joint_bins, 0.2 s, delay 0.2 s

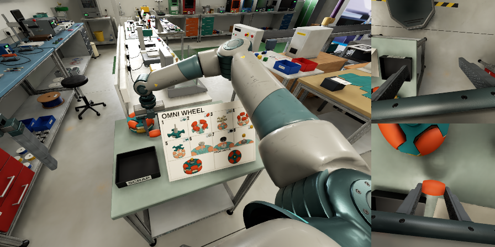R joints 101 29 -115 91 -80 70 70, 652 -170 77, -1 0 -100, -21 -98 0, 55. L joints 109 46 -82 126 -67 99 -97, 449 203 307, 0 0 -100, 0 100 0, 128. Torso joints 756. Base. Head -31 42. Camera 128 -42 607, 63 -38 -68, -51 -86 0

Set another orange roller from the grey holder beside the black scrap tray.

122 106 131 107 131 130 129 90 128 128 128 128 128 128 128 255 128 128 128 128 128 128
